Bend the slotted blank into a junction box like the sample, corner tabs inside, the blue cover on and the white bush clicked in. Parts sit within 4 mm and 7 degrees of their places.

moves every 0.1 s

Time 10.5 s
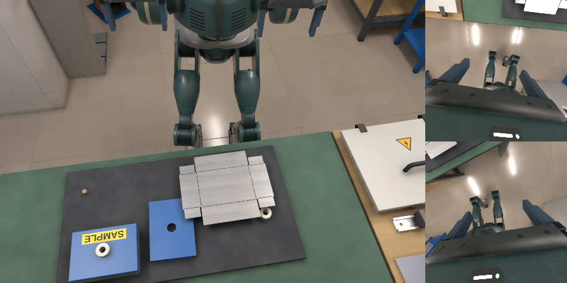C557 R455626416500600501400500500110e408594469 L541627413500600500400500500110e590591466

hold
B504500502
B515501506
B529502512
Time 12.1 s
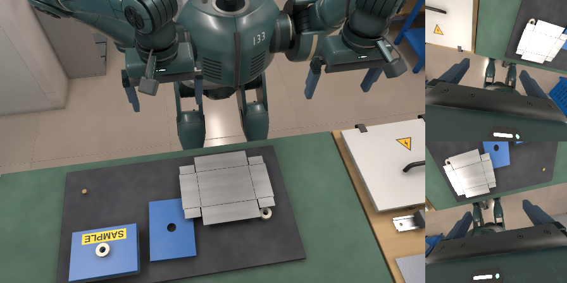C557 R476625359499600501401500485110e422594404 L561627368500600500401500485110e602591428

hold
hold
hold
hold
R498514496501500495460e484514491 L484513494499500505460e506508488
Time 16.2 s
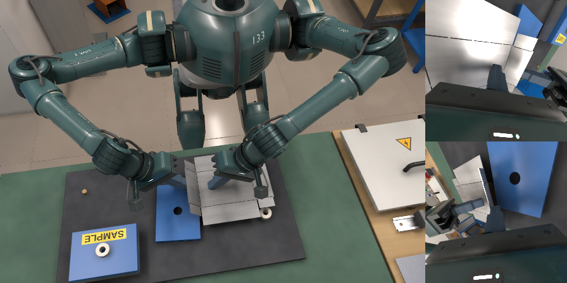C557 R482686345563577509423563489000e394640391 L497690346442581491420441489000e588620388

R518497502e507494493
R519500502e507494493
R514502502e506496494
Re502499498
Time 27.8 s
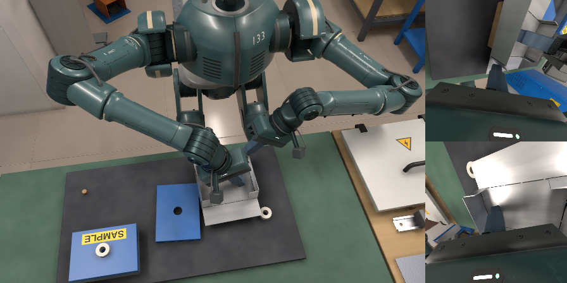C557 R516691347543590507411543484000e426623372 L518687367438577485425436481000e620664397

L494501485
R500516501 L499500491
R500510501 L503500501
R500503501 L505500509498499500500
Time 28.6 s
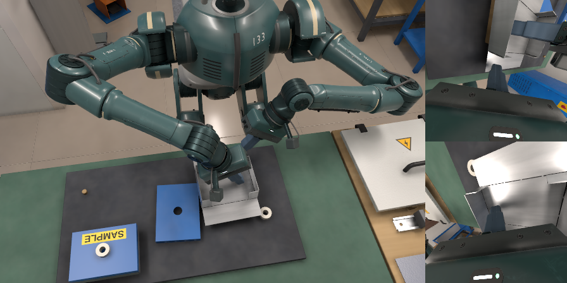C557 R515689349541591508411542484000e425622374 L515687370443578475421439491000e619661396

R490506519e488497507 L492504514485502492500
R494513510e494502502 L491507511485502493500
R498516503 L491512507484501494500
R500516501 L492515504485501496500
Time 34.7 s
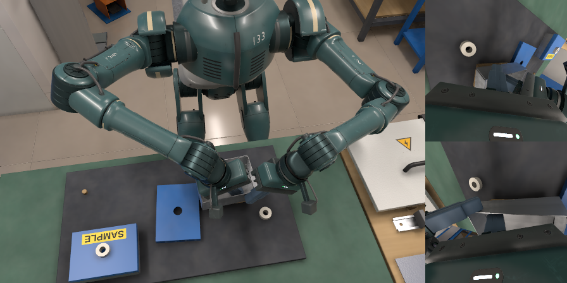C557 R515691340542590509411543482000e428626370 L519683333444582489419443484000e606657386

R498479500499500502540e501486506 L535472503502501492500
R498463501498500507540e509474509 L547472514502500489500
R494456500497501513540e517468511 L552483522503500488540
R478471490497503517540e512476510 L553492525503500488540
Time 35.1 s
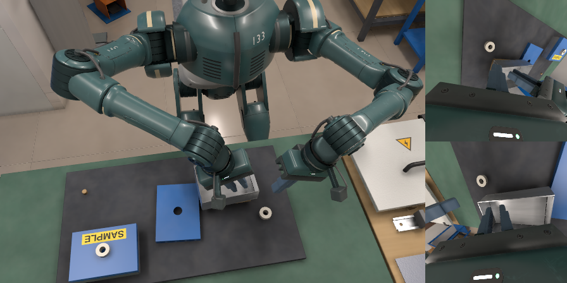C557 R514678340533594506408534482021e431617374 L537673337456589491412455483002e613649391

R460492479498505517540e503488507 L553494527503500488540
R450505471498506516540e497496504 L553493527503500487540
R449508471498506515540e496499502 L550493526503500488540
R452514473498506513540 L532496517502500492540
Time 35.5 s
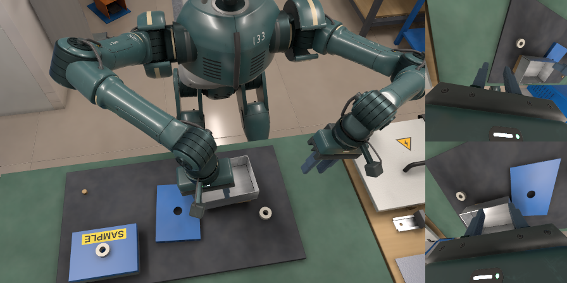C557 R496677330511599502401511489057e431614376 L559670348472596494406471481038e623645401

R455523474498505510540e489516494 L513500507501501497540
R461532476499503506540 L501502500501501499540
R467536480500501504535 L499501499501500500540
R481524489 L499500500500500500540
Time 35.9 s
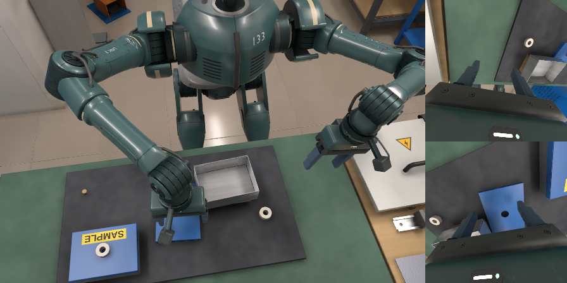C557 R479688320501600500400501493093e427621373 L562670349475597495405474482074e625645402

R493510496 L500501500500500500536
R500501500499500500500
hold
R500500500
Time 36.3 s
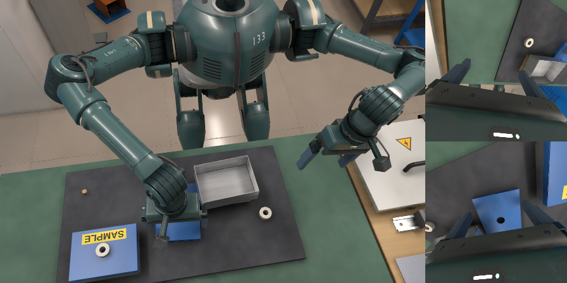C557 R477691319500600500400500493110e426622373 L562670349475597495405474482110e625645402

hold
R499504500500501501500 L500500500
R498509500501501501500e498508497
R498512500e497511496
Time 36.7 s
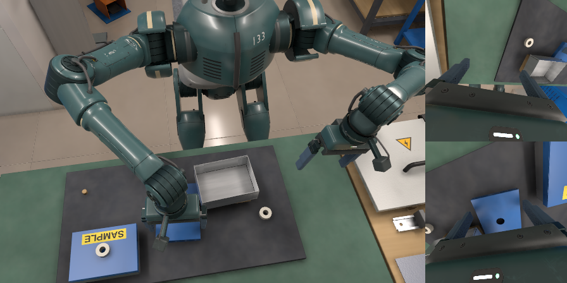C557 R477692319499600500400499494110e426624372 L562670349474597495405474482110e625645402

R499511500e497510496
R500511500e498508497
R500511500
R500510500
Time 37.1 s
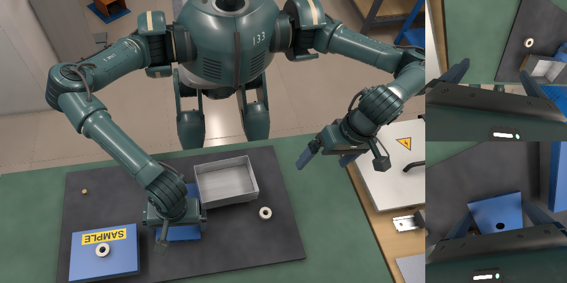C557 R477697319499600501400499494110e425627371 L562670349475597495405474482110e625645402

R500507500
R500504500
R500502500500500500482
hold
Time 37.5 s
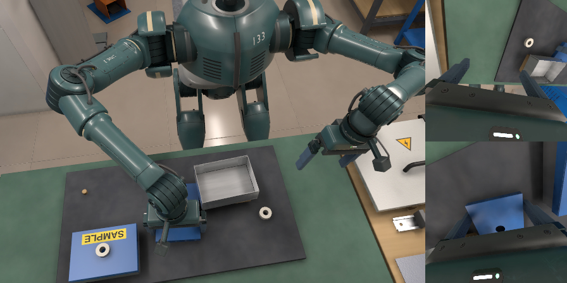C557 R477699319499600501400499494108e425628371 L562670349475597495405474482110e625645402

hold
hold
R499500500
R495498499
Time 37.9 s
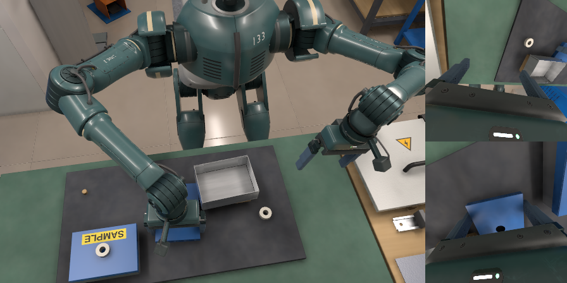C557 R476699319499600501400499494106e425628371 L562670349474597495405474482110e625645402

R491495498
R491490498
R493484498
R497469499
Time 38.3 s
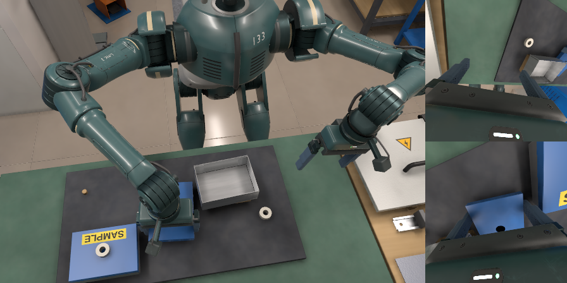C557 R473694319499600501400499494106e423627372 L562670349475597496405474482110e625645402

R500454500500501501500
R504449504500505501500e507478508
R508455508500511500500e508478508
R515473513500519500500e507482507
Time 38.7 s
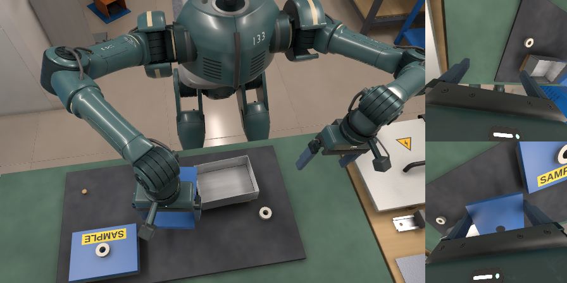C557 R475675321499600500400499505106e425619375 L562670349475597496405474482110e625645402

R521491518500526500500e508487505
R524500520501530500500e509488504
R524500521501531499500e509488504
R524499521500531499500
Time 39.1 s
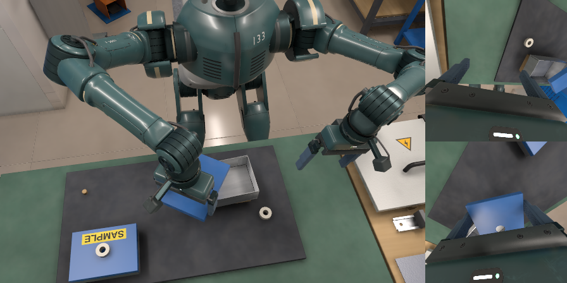C557 R485674329499600501411499546106e428614377 L562670349475597496405474482110e625645402

R524501521500531499500
R525500520500531500500
R524500521501531500500
R524500521500532499500e516485507
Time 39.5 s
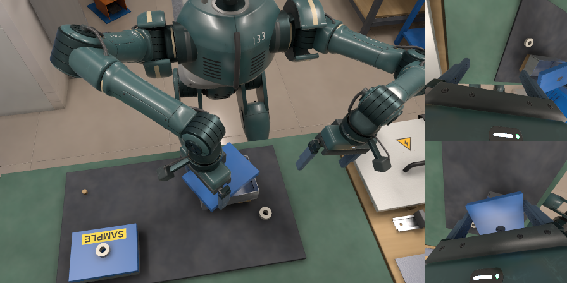C557 R495674337499600500441499580106e434609379 L562670349475597496405474482110e625645402

R523502520500531499500e517484508
R522508519500529499500
R519514517500525500500
R512512511500516500500e507501498
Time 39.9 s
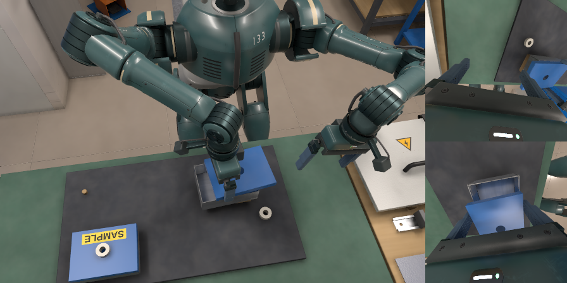C557 R504678345499600500476500597106e441604381 L562670349475597496405474482110e625645402

Re501503497
hold
hold
R488499497
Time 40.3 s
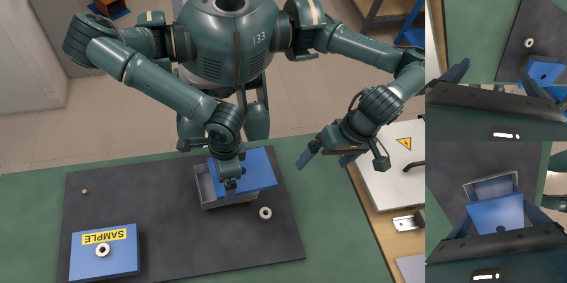C557 R504678345500600500478500598106e441604380 L562670349474597495405474482110e625645402

R477499494
R475500494e476510500
R483501497e481511497
R491502498
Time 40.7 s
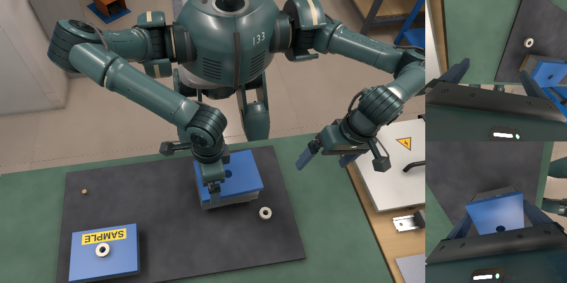C557 R495678343500600500478500598106e433607380 L562670349474597496405474482110e625645402

R496502499
R499505500
R500506500
R500508500
